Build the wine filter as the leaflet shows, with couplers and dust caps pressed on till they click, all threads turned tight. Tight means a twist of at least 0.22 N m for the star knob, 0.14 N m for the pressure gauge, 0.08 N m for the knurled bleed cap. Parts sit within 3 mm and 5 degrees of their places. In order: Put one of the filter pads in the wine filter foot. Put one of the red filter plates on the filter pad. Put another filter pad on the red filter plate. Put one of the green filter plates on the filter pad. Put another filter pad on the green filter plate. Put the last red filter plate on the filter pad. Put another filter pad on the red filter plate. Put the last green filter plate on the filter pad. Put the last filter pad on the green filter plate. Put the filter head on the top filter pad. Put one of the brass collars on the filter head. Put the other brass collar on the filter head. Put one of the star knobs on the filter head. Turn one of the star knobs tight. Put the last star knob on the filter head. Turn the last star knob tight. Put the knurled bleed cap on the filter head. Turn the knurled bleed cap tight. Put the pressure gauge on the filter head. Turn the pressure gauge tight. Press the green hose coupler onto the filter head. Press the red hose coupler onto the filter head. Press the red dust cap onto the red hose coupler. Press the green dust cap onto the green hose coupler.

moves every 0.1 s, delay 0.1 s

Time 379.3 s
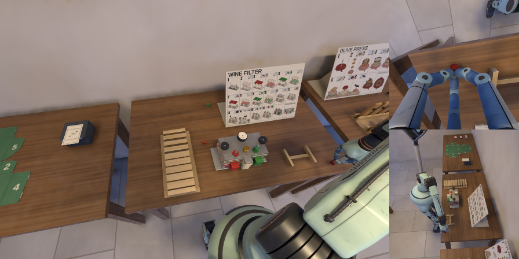C556 R669679326500600500413500549004t500490646i508505646m490506646e617553296 E490556

R454476498
R451476498
R452477497
R452476497
R452476498
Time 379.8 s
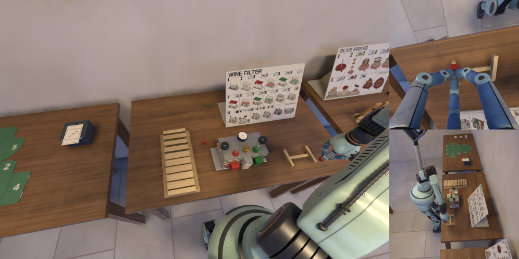C556 R645665324501600500413501549004t500490646i508505646m490506646e600534293 E490556

R451475498
R452475498
R452475498
R452476498
R452477499
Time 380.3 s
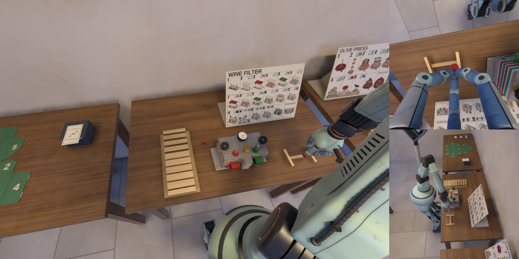C556 R618651323501600500413501549004t500490646i508505646m490506646e580519287 E490556

R451478499
R449479499
R449481500
R448483501
R448486502
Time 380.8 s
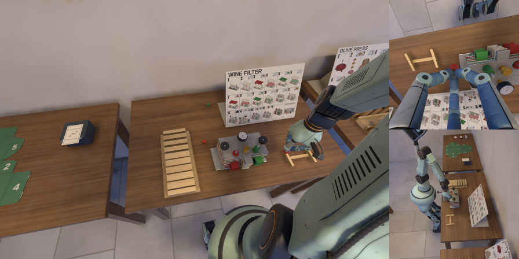C556 R591640322502600500413501549004t500490646i508505646m490506646e562510274 E490556

R446490503
R446494504
R445500504
R447507505m517489488
R456513506500500502500i482497490m517488488
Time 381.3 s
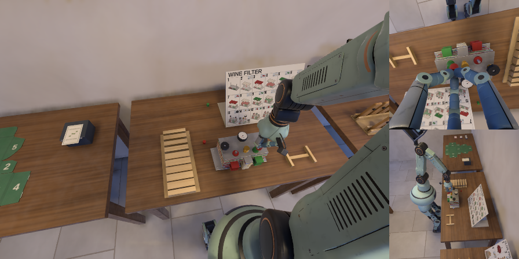C556 R562635323502600500413502549003t500492645i509501645m490507646e552507266 E490556

R466517505
R478518503i482499490m517487488
R488517502
R495510501
Ri482500491
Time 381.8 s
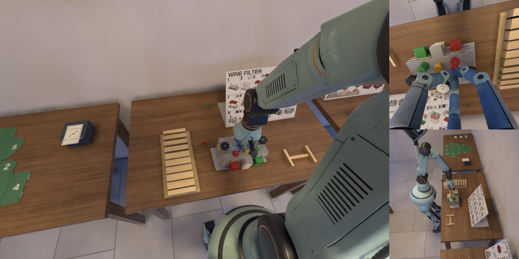C556 R546644325501600499413501549003t500492645i508501645m490506646e549510275 E490556

hold
hold
R500500502 B499500500
R499500505t500509495m520489486 B496500500
R499500507 B493500500
